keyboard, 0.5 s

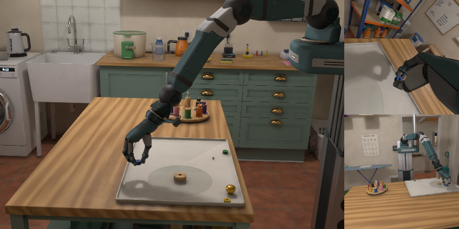R -101 543 1197, -1 100 0, -93 -1 -36, 13, tips 15 32 125, 24 59 125, 6 61 126. Base. Camera 1469, 1 31 95, 100 -2 0

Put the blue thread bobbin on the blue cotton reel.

> d20 r22 w117 e9 x13 thumb 0 3 0
